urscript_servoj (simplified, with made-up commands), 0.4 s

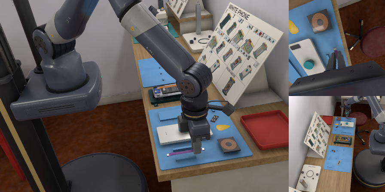R joints 42 60 72 1 48 -43, 457 -357 42, 1 0 -100, 1 -100 0, 8. Torso joints 505. Base. Camera 316 -914 593, 2 85 -53, 99 -10 -12
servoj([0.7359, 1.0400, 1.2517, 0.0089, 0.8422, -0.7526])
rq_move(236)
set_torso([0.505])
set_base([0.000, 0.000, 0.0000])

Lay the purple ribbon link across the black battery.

servoj([0.6090, 0.9024, 1.4372, 0.0079, 0.7949, -0.6259])
rq_move(241)
